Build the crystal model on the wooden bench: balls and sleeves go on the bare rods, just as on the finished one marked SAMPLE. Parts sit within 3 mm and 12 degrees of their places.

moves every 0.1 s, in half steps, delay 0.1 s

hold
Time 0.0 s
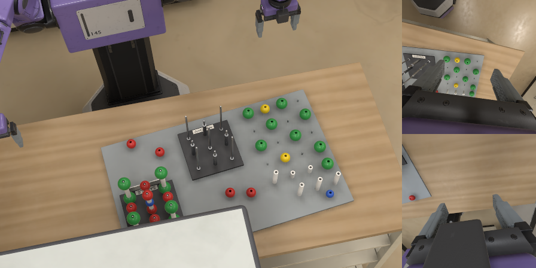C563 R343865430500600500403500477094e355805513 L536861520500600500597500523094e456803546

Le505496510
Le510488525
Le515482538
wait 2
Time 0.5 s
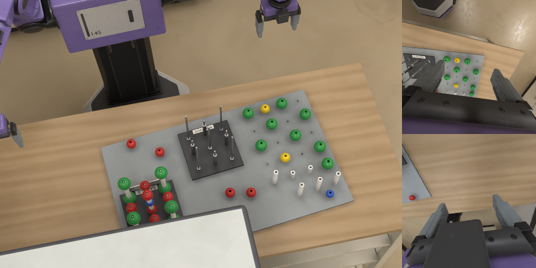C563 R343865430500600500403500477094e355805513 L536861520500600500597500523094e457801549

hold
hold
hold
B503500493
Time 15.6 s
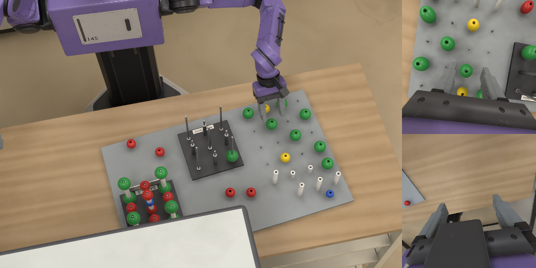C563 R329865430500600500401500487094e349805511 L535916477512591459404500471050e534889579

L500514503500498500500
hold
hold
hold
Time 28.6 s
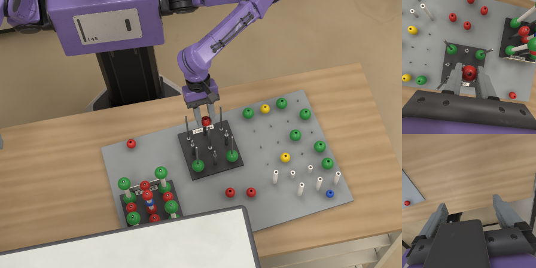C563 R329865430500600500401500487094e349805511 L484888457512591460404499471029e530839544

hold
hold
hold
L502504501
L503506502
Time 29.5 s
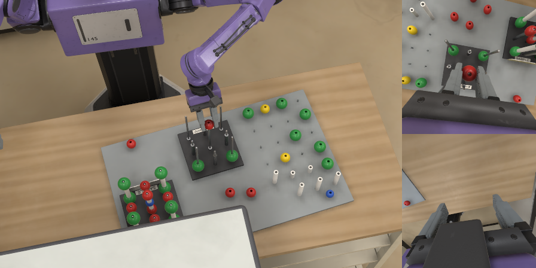C563 R329865430500600500401500487094e349805511 L485892457512591460404500471029e531841545

L500590500
L500608500
L499620502
L500620503
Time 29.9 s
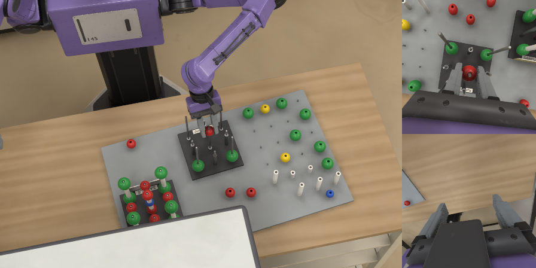C563 R329865430500600500401500487094e349805511 L485903456512591460404500471029e532844543

L500604503
L499580502
L500550503
hold
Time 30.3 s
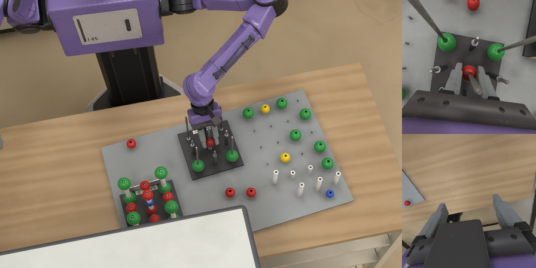C563 R329865430500600500401500487094e349805511 L485920457512591460404500471029e532848540

hold
hold
hold
L500500500500500500511
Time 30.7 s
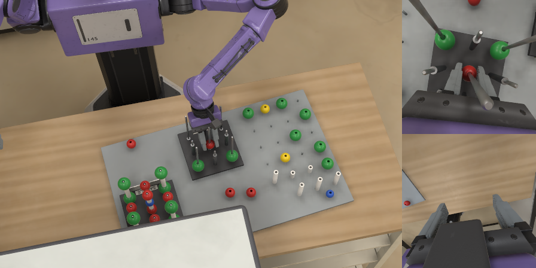C563 R329865430500600500401500487094e349805511 L485923457512591459404500471029e532849539

hold
hold
hold
L500494500
L500468500
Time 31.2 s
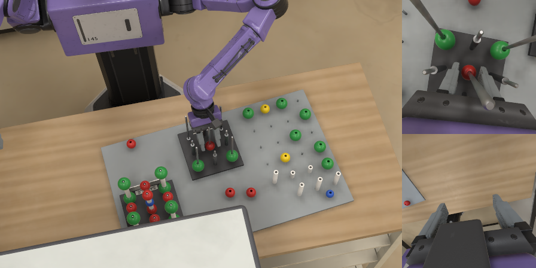C563 R329865430500600500401500487094e349805511 L485923457512591459404500471040e532849539

L500436500
L500398500
L500372500
L500356500
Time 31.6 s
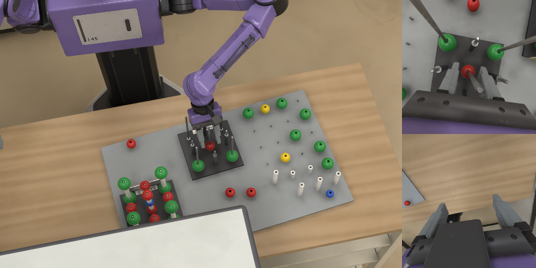C563 R329865430500600500401500487094e349805511 L485916457512591459404500471040e532847541

L504354501
L534370505
L569398511
L607436517
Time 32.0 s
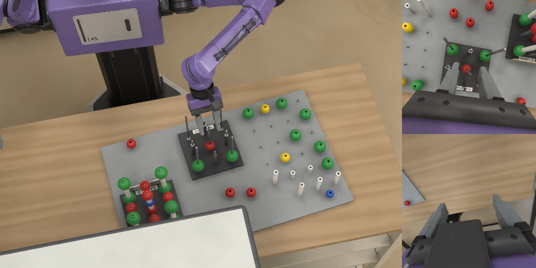C563 R329865430500600500401500487094e349805511 L486894457512590459404500471040e531842545

L631468521503498500509
L642496523e533584564
L648514522501498498500
L648528522
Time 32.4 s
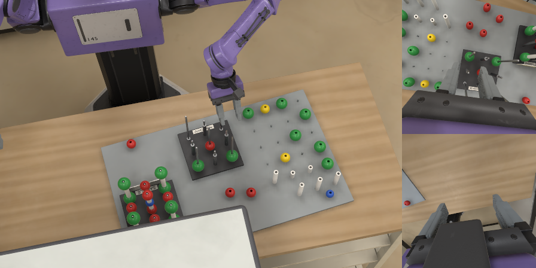C563 R329865430500600500401500487094e349805511 L504886459512591459404499471040e536849555

L649538523
L645550522
L641562524
L633576521501500498500
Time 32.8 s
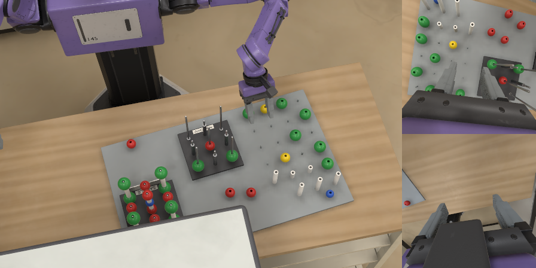C563 R329865430500600500401500487094e349805511 L526891462512591459404499471049e539864563

L625588520
L607604517
L588616515
L561614512
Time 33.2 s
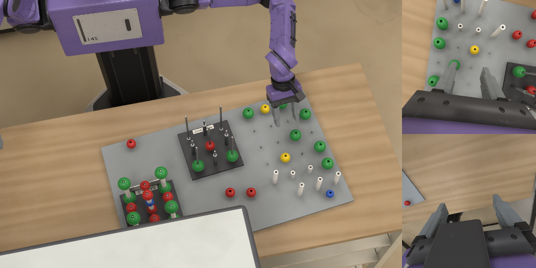C563 R329865430500600500401500487094e349805511 L546903465511591460404499471049e538874569

L536600509
L516566505
L506536502
hold
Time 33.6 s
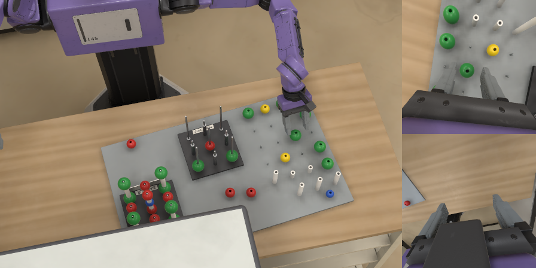C563 R329865430500600500401500487094e349805511 L553919467512591460404500471049e537879571

L500504500
hold
hold
L500524500
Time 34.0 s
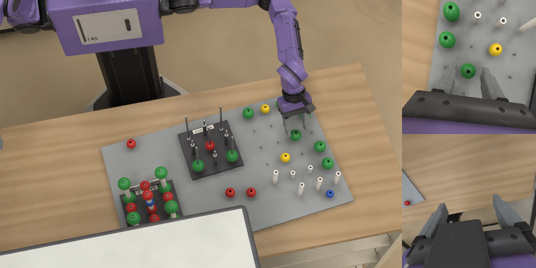C563 R329865430500600500401500487094e349805511 L553920467512591460404500471049e537880572

L500546500
L500560500
L500554500
L500536500
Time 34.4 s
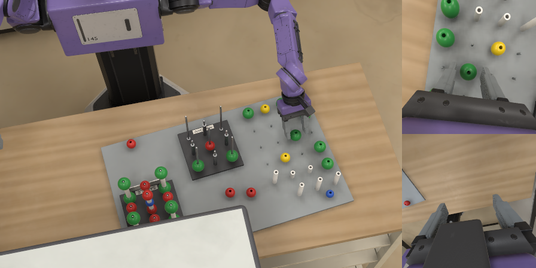C563 R329865430500600500401500487094e349805511 L553926467512591460404500471049e537880572

hold
hold
L500502500
hold
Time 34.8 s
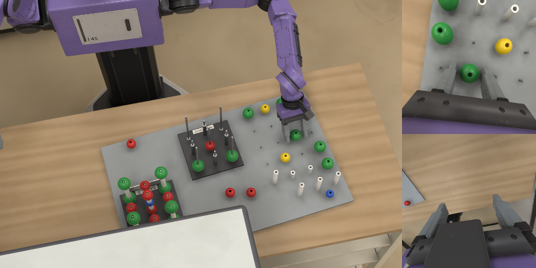C563 R329865430500600500401500487094e349805511 L553930467512591460404500471049e537881572

L500500500500500500479
hold
hold
hold
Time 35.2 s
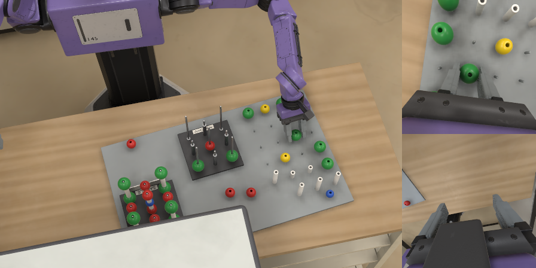C563 R329865430500600500401500487094e349805511 L553930467512591460404500471037e537881572

L500484500
L498456499
L490422500500504500500
L473392503500510500500
L448378507500518500500
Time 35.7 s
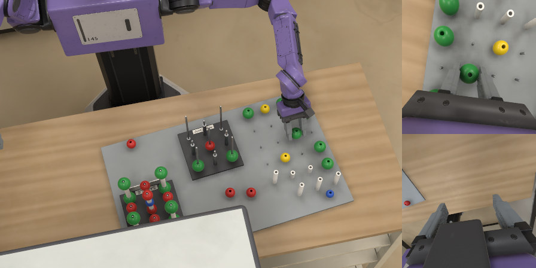C563 R329865430500600500401500487094e349805511 L553925466512591460404500471037e537880572

L424378509500528500500
L402386512500536500500
L386400513502544501500
L373410514502548501500
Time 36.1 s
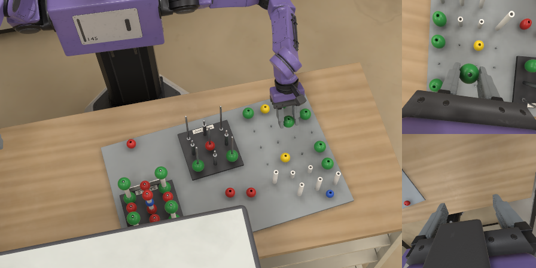C563 R329865430500600500401500487094e349805511 L544907468508590458402500482037e537879572

L367422516502550501500
L361432517502552501500
L358442517500554500500
L358452517500554500500
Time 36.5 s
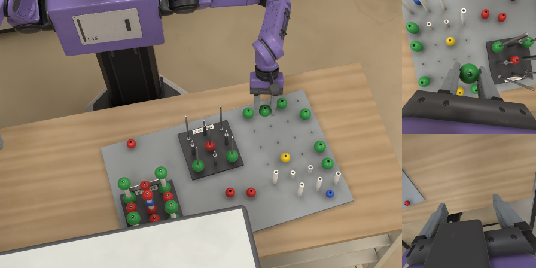C563 R329865430500600500401500487094e349805511 L524894470497591458400500508037e538875570

L357462519502554501500
L371478517500550503500
L392498515500542503500
L426510510500528503500
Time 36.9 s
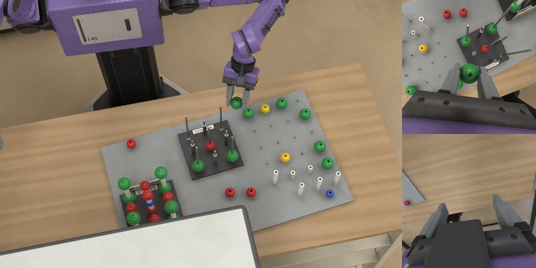C563 R329865430500600500401500487094e349805511 L503887473486591461406501535037e539869567

L457512508
L480508503
L492504501500504500500
L497502500500502500500
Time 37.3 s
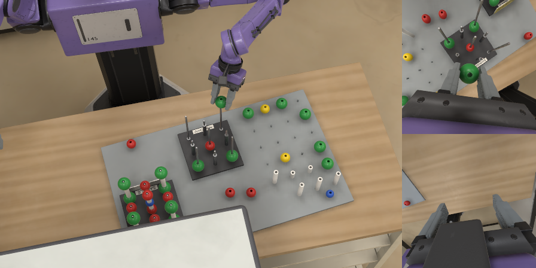C563 R329865430500600500401500487094e349805511 L494889474480591463411500546037e539867566

hold
hold
L500502500
L500506500
L498514499
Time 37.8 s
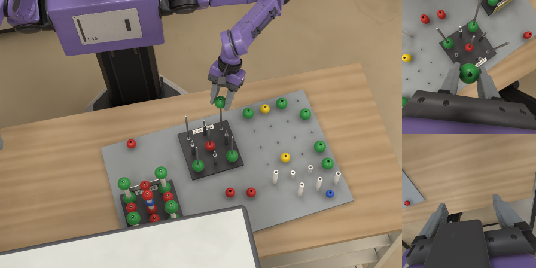C563 R329865430500600500401500487094e349805511 L493889474480591463412500547037e539867566

L497524500
L499536502
L500550500
L500570500
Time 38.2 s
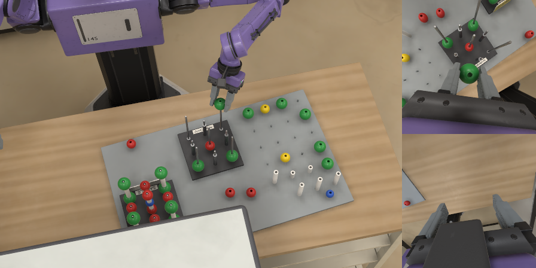C563 R329865430500600500401500487094e349805511 L493892474480591463412500547037e539868566

L500588500
L500606500e498530523
L499616502
L499614502
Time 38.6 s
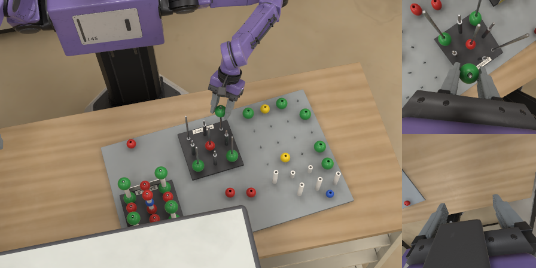C563 R329865430500600500401500487094e349805511 L493904474480591463412500547037e538873568

L499604502
L499582502
L499562502
L500538500
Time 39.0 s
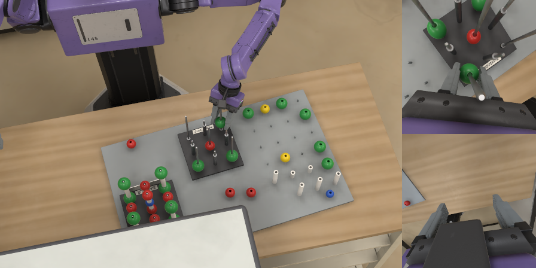C563 R329865430500600500401500487094e349805511 L493921474480591463412500547037e538876571

hold
hold
hold
hold
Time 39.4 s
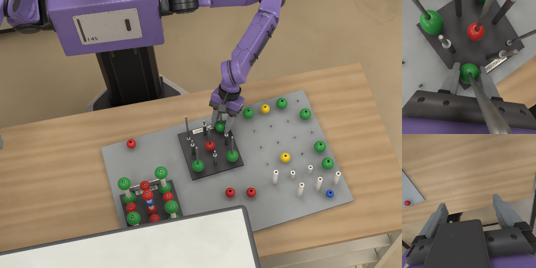C563 R329865430500600500401500487094e349805511 L493926474480591463412500547037e538876571

L499500502500500500510
hold
hold
hold
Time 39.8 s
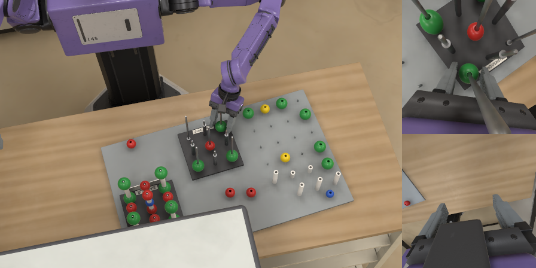C563 R329865430500600500401500487094e349805511 L493926474480591463412500547047e538876571

L500494500
L500466500
L501432498
L500394500
L500370500
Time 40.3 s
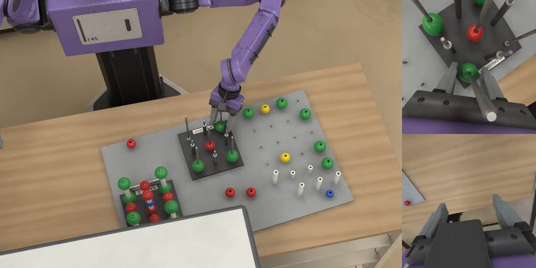C563 R329865430500600500401500487094e349805511 L493922474480591463412500547047e538876571

L500356500
L500352500
L507352498500498500500
L519364491500492500500
